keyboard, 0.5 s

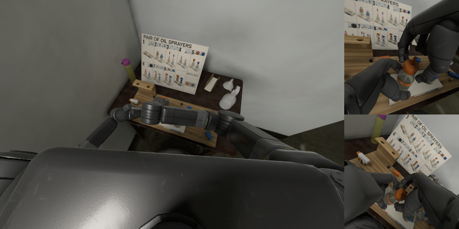R -71 549 286, 0 100 0, 15 0 99, 46, tips 13 16 124, 24 77 125, 6 79 125, -10 41 62, -21 39 56. L -74 617 291, 71 67 -24, -32 0 -95, 63, tips 14 -8 124, 24 -86 126, 7 -86 126, -10 -41 63, -22 -40 56. Base. Head 4 64. Camera 1428, 0 90 44, 100 0 0

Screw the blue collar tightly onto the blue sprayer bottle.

R> a1 r27 x2 thumb 1 1 0 ring 0 0 3 little 0 -1 2 L> a17 r23 w6 x1 middle 0 1 0 ring 0 0 3 little 0 0 4
